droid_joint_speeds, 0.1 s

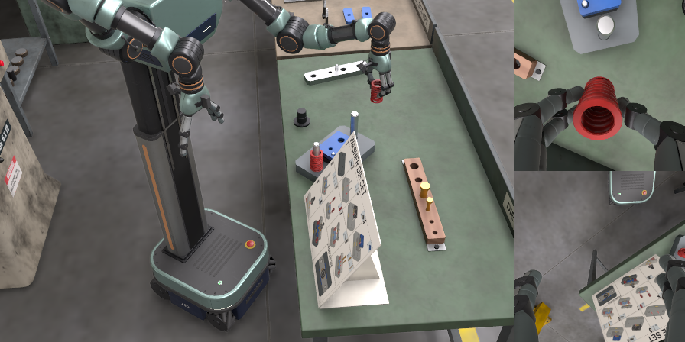R joints -7 146 124 -41 56 111, 397 -333 1360, 0 0 -100, 0 100 0, 126, tips 0 -75 146, 12 74 147, -12 74 147. L joints 40 12 74 11 -113 -31, 599 328 1131, 2 -1 -100, -89 45 -2, 33, tips 0 26 145, 12 -24 146, -12 -24 146. Torso joints 940. Base. Camera 1214 -1194 2358, -43 57 -70, 84 54 -7

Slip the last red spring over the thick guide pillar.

[-0.01, 0.06, 0.01, 0.05, -0.03, -0.02, 0.00, 0.000, 0.000, 0.000, 0.000, 0.000, 0.000, 0.000, 0.000, 0.000, 0.00, 0.02, -0.01, 0.02, 0.01, -0.01, 0.86, 0.000, 0.000, 0.000, 0.000, 0.000, 0.000, 0.000, 0.000, 0.000, 0.000, -0.102, -0.188, 0.00]
